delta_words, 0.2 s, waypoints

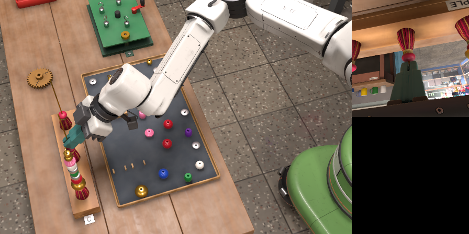R -256 988 603, -67 70 -22, 31 0 -95, 2. Base. Camera 1095, 0 83 56, 100 0 0

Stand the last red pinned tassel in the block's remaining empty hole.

R right 0 tipaway 0 open 14 B500500500
